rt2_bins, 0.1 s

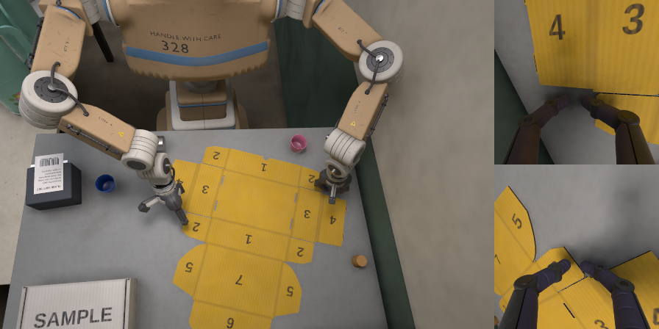R 509 -96 17, 39 18 -90, -82 -38 -43, 12, tips 0 -16 146, 0 12 145. L 473 384 17, 8 21 -98, -33 -92 -22, 12, tips 0 13 144, 0 -16 147. Base. Camera 697 -19 960, -33 14 -93, 13 99 10

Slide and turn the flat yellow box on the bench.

0 128 128 128 128 128 128 216 128 128 128 128 129 128 128 128 128 128 128 128 217 128 129 128 128 128 128 128 128 128
